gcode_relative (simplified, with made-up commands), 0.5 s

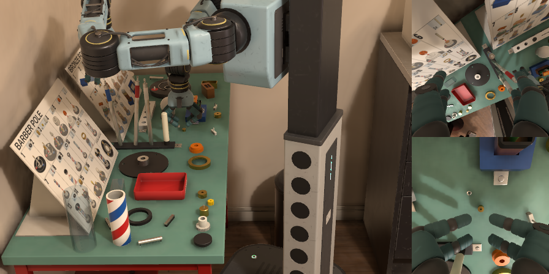R 352 -40 27, 0 0 -100, -91 -41 0, 23, tips 19 -20 109, 19 20 109, -19 20 109, -19 -20 109. L 472 162 282, 0 0 -100, -10 -100 0, 112, tips 19 66 131, 19 -66 131, -19 -66 131, -19 66 131. Base. Camera -556 1457 906, 43 -77 -47, -89 -46 -5

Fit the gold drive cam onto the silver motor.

T1 G91 G1 X-0.2 Y-0.3 Z-19.7
